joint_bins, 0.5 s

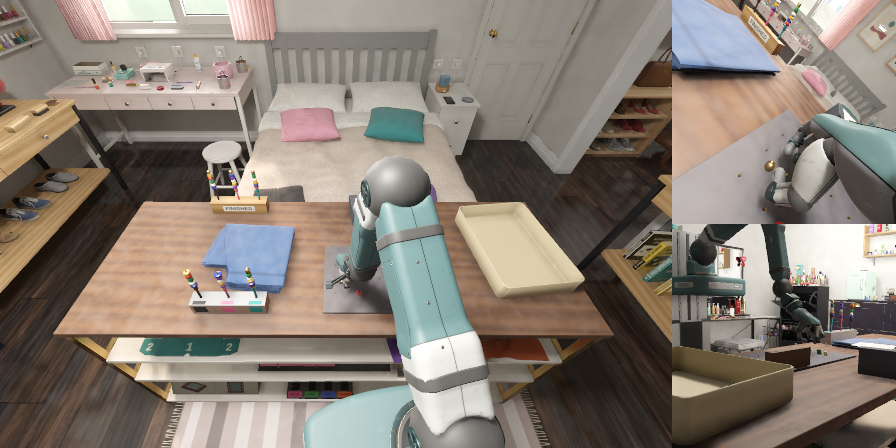R joints -5 51 119 -26 0, 541 61 853, 0 0 -100, 100 9 0, 13, tips 17 28 106, 17 67 108, 6 44 74. Torso joints 725. Base. Head -8 47. Camera -7 162 1680, 69 -10 -72, -14 -99 0

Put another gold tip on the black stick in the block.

126 135 125 124 128 34 128 128 128 128 128 128 128 128 128 128 128 128 128 128 128
